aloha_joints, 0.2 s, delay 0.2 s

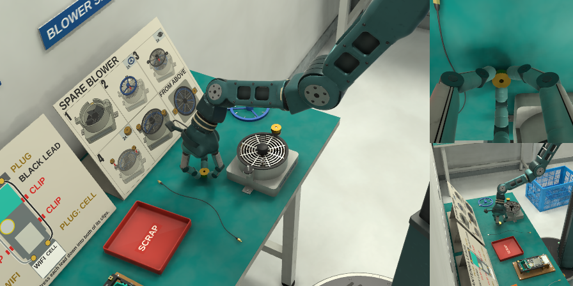R joints -26 21 52 41 -55 105, 445 248 27, 0 0 -100, -13 -99 -1, 20, tips 0 -18 152, 15 9 152, -17 10 152. Torso joints 837. Camera -400 712 1076, 61 -36 -70, -57 -82 -7
[-0.462, 0.372, 0.905, 0.709, -0.967, 1.836, 0.14, 0.000, -0.018, 0.152, 0.015, 0.009, 0.152, -0.017, 0.010, 0.152, 0.837]

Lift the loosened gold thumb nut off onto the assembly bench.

[-0.461, 0.378, 0.880, 0.718, -0.954, 1.820, 0.03, 0.000, -0.009, 0.148, 0.005, 0.001, 0.146, -0.008, 0.003, 0.147, 0.837]
